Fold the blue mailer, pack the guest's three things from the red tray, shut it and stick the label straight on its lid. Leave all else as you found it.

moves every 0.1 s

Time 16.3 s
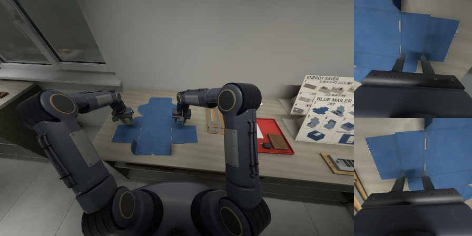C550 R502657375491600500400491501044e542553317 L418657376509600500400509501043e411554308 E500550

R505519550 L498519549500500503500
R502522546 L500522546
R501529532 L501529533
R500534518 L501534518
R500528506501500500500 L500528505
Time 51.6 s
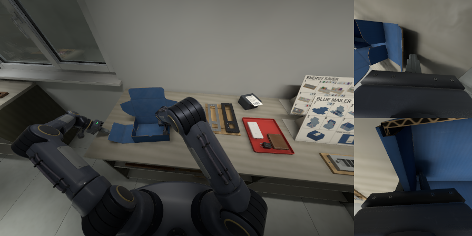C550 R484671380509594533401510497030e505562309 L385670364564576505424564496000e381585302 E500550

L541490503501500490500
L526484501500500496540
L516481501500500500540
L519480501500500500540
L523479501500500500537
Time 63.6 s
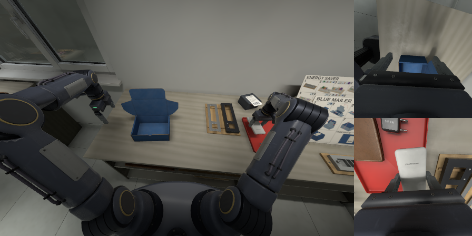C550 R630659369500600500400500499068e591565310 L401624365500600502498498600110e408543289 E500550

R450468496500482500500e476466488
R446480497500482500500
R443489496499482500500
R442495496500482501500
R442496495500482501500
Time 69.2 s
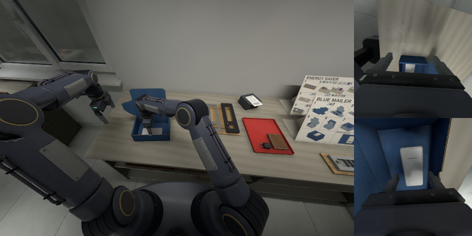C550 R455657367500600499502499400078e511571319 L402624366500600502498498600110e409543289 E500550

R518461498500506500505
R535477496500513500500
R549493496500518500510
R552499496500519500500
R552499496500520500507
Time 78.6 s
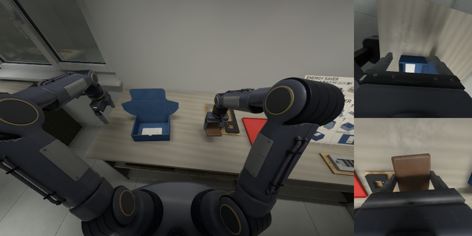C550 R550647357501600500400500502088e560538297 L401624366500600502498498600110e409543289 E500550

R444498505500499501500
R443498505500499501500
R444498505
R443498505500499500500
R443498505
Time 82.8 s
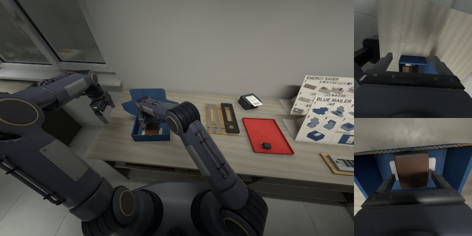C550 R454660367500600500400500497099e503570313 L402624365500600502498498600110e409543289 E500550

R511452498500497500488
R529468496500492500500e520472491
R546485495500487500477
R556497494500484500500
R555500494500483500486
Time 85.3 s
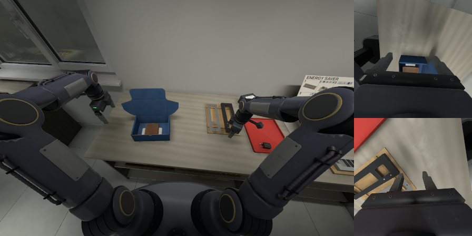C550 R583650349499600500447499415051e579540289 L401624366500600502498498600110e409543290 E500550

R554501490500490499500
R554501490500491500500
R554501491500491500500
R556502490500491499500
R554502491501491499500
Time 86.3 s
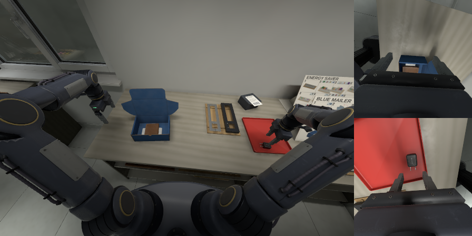C550 R637654339499600500477500403051e598552288 L401624366500600502498498600110e408543290 E500550

R516518496500497499500
R505507498
hold
hold
hold
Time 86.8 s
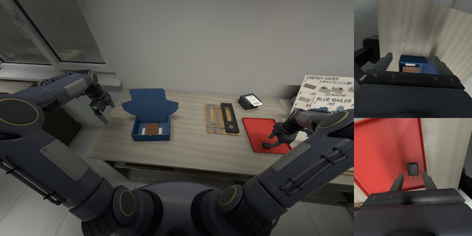C550 R641659338500600500479500402051e601555289 L401624366500600502498498600110e408543290 E500550

hold
R499499500
hold
R499500500
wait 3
R500513498
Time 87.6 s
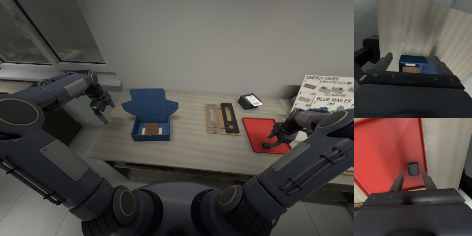C550 R641659339500600500479500402051e600555289 L401624366500600502498498600110e408543290 E500550

R500526498501501501500
R500527498
R500519499
R499513499500500499500
R499512499
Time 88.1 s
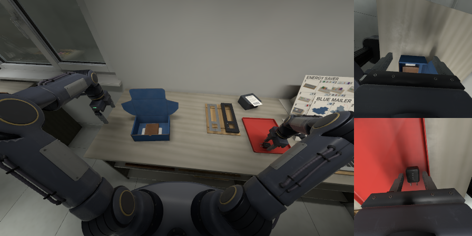C550 R641670338499600500478500402051e604560292 L401624366500600502498498600110e408543290 E500550

R500507499
R500502499
hold
R499499500500500500460
R500499500500500500460
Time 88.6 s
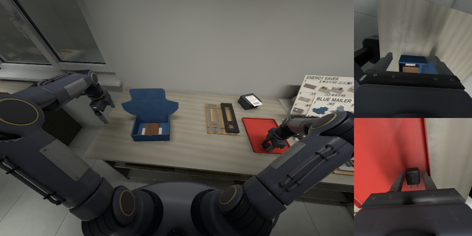C550 R641672338500600500478500402051e604561293 L401624366500600502498498600110e408543290 E500550

R500499499500500500460
hold
R499499499500500500460
R499499499500500500464
R500497499
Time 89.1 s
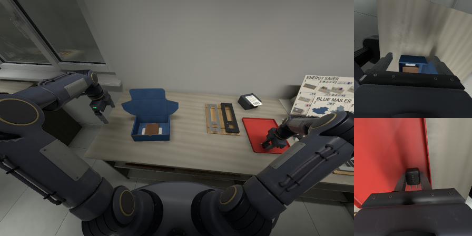C550 R641672338500600500478500402035e604561293 L401624366500600502498498600110e408543290 E500550

R500484499
R500471500
R499476500
R499489499
hold
hold
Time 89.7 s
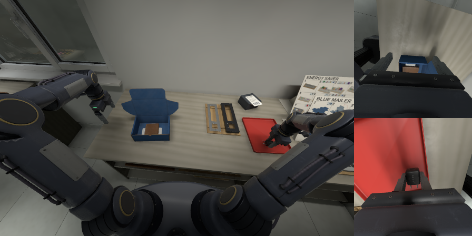C550 R641664338500600500478500402035e602557290 L401624366500600502498498600110e408543290 E500550

R500499499
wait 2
R484483499500499500500
R467468499500498500500
R455463500500497500500
R450471502
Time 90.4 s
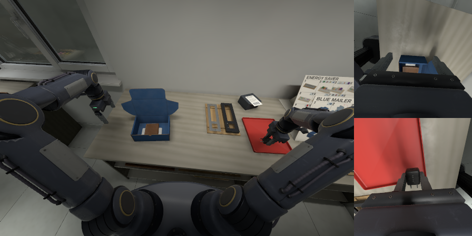C550 R631654339500600500481500402035e596549286 L401624366500600502498498600110e408543290 E500550

R447482505500498500500
R445490508500497500500
R443495509
R444497509500498501500
R444498509500498501500
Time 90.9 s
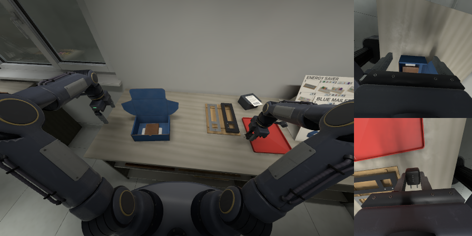C550 R606649342500600500484500401035e586541284 L401624366500600502498498600110e408543290 E500550

R444497510500497500500
R443497510500497500500
R443497510 L500496499500500500484
R444498509500498501500e483498513 L505482502
R444498509500497501500 L511465506500500500468
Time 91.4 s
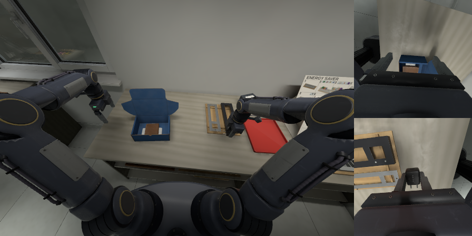C550 R574648349500600500489500401035e579539288 L402621366500600501498499600106e409543289 E500550

R445498509 L514456509
R445498510500498500500 L514455509499499500469
R444497510501498500500 L513456508
R444497509501497500500 L514457508500500500483
R445497509500497501500 L518460511501500500500
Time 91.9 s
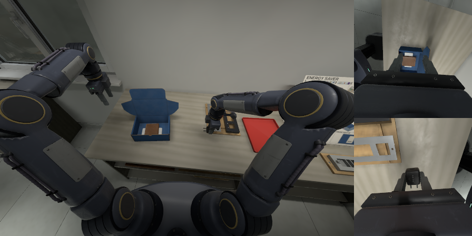C550 R545647354500600500493500400035e568540296 L409598371500600501498499600048e413542292 E500550

R446498510500498501500 L523465514502500500497
R444498510500498500500 L531477519505500500500
R445498509500497500500 L536490522508500501500
R444497509 L540499524509500501500
R445497509501498501500 L541503524510500500500
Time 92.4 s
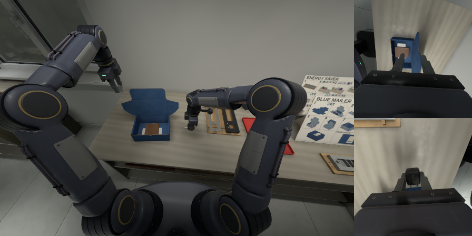C550 R516646360500600500497500400035e554544306 L425589381499599511498489599045e420542297 E500550

R445498508501498500500 L541505524510500500500
R445498507500498500500 L538505522509500500500
R443499506 L526503515506500500500
R445499505500499501500 L509501505503500500500
R444499504
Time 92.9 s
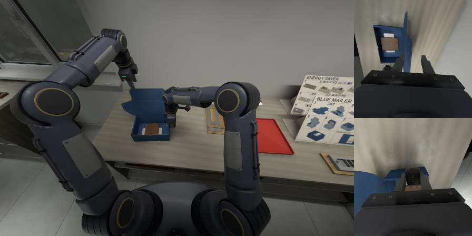C550 R487646364500600500500500400035e536551314 L440591390499597522498478597045e424543300 E500550

R445499504501499500500
R443499504
R447501504500499500500
R454512503500499501500
R465525502
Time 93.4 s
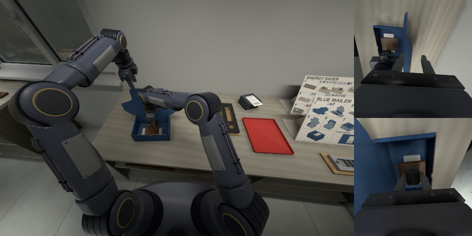C550 R462646366500600500502500400035e516564318 L439591390499597523498477597045e424542300 E500550

R479534501
R491535500
R498527499
R501517499
R501506499
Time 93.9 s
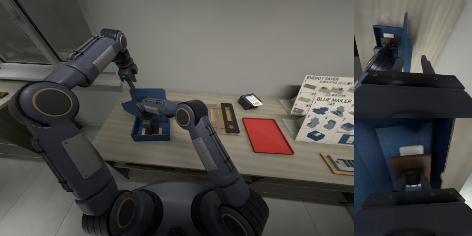C550 R454662367500600500502500400035e510573320 L439591390499597523498477597045e424542300 E500550

hold
hold
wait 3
R502499499 L502498499
R503499499
hold
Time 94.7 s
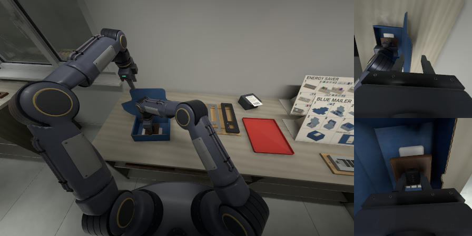C550 R454663367500600500502500400035e510573320 L440591390500597523498477597045e424542300 E500550

hold
hold
R500499499500499500511
hold
hold
hold
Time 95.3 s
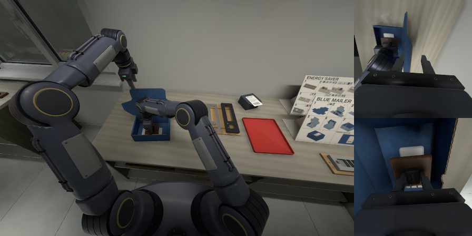C550 R454663367500600500503500400045e510573320 L440591390500597523498477597045e424542300 E500550

hold
hold
R502496499
R505483499500500501500
R511469499500500503505 L502502498499500500500
R524466499500500507500 L503514496495500500500
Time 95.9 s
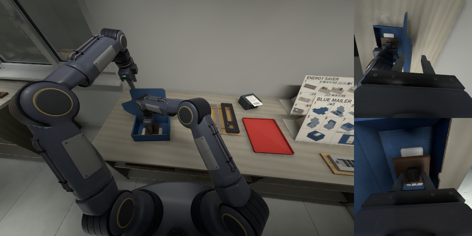C550 R455659367499600500503500400046e513569320 L440591390500597523498477597045e425542300 E500550

R536473499500500511508 L503528494490501500487
R544477500500501513500 L502536495488501500500
R544480500499500514505 L501535497489500500476
R542489499499500515500 L501534498489499500500
R539501499499500515500 L501530498490500500468
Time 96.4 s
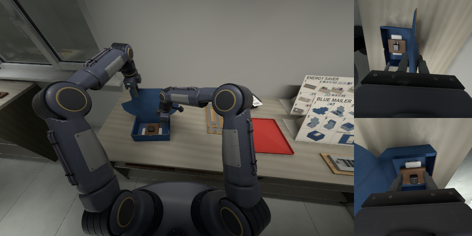C550 R476646367476597500502500400055e541555318 L440608389500600504498496600020e425549309 E500550

R533510500500500514500 L501520498
R525513500500500511500 L500508498498500500500
R512516499500500506500
R503515500 L500503499501500500500
R499510500 L500503499507500500500
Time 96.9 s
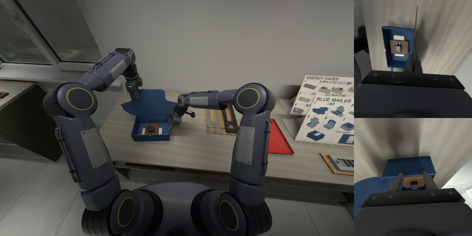C550 R486652367461592500502501400055e556558320 L440612389500600499498501600002e425551312 E500550

L500503498515500500500
R501501499500500500500 L500503497519500500500
L500504497520500500500
L500504497520500500500
L501504497519500500540
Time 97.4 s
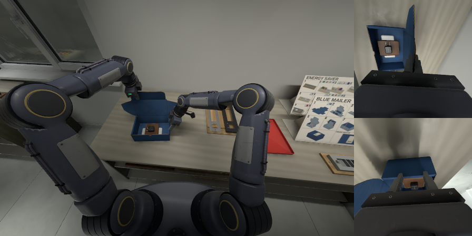C550 R486653367460592499502500400054e556558321 L440612388499596528498472596002e421541297 E500550

L501503498511500500540
L501503499502500500540
L500502501495500500540
L500499500492500500540
L500497500493500500540
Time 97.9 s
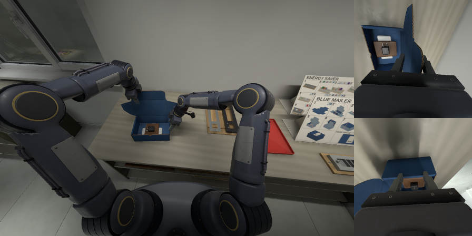C550 R486653367460592499502500400054e557558320 L440613388499595531498469595052e420541295 E500550

L501498501495500499540
L501499506497500500540
L500501512499500500529
L500501516
L500502516500500500500
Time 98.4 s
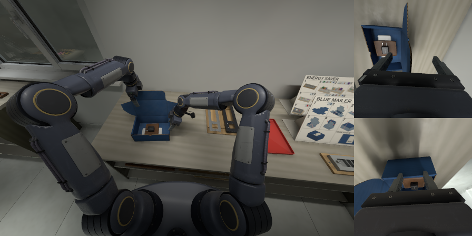C550 R486653367460592499502500400054e557558320 L440614392500597526498474597110e422544301 E500550

L500502515
L500504510
L501508495501500500500
L501512479503500500500
L501514472506500500500
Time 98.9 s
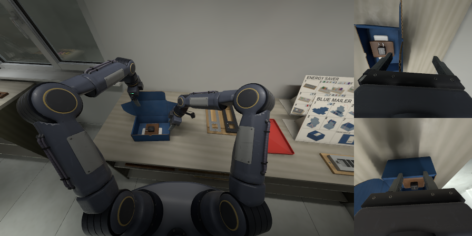C550 R486653367460592499502500400055e556558320 L440617393500596527498473596110e422545302 E500550

L500521473509500500500
L500529480511500501500
L499534486511500501500
L500533493511500500500
L500532500511500500500
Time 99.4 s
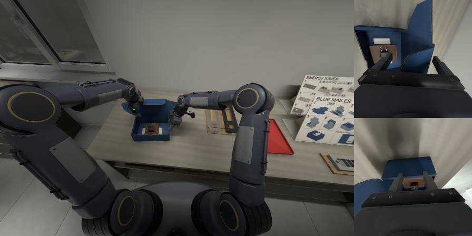C550 R486653367460592499502500400055e556558321 L440629385499590543498457590110e420540293 E500550

L500533506510500500500
L500530510507500500500
L500519507504500500500
L500509501500500500500
L500491495494500500500
